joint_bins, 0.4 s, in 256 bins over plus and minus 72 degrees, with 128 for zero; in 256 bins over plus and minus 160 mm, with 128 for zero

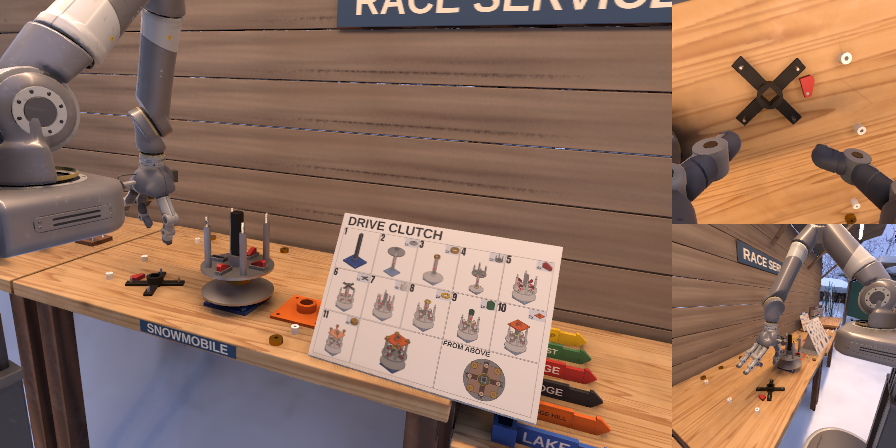R joints 7 36 37 129 -57 25 -17, 440 215 149, 6 11 -99, 15 98 12, 66, tips 0 -54 176, 30 125 157, 0 35 162, -30 125 157. Torso joints 875. Base. Camera -293 -740 496, 84 48 -27, 50 -86 5

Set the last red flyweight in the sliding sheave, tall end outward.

138 153 146 108 124 166 60 76 128 140 116 128 128 128 128 124 125 128 128 128 128 128 128 128
